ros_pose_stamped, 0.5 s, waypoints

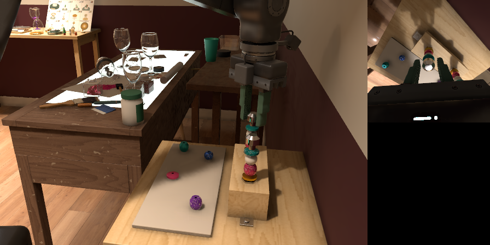R 599 263 943, 0 0 -100, 54 -84 0, 35. Camera 435 -389 1204, 3 92 -38, 100 -3 0
pose: {position: {x: 0.5987, y: 0.2632, z: 0.9427}, orientation: {x: -0.960, y: -0.279, z: 0.001, w: 0.002}}
gripper: {position: 0.0348}

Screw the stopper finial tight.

pose: {position: {x: 0.5988, y: 0.2642, z: 0.9427}, orientation: {x: -0.668, y: -0.744, z: 0.000, w: 0.002}}
